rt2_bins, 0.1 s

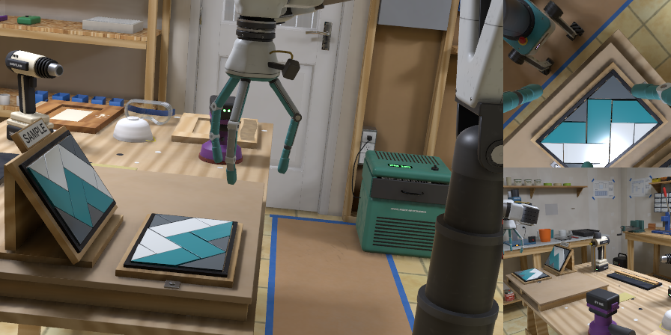R 413 67 224, 0 -1 -100, 98 21 0, 111, tips 0 -62 199, 54 31 199, -54 31 199. Base. Camera 450 1139 534, -4 -96 -28, -100 2 9

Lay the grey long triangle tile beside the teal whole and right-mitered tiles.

1 128 128 128 128 128 128 92 128 128 128 128 128 128 128 128 128 128 128 128
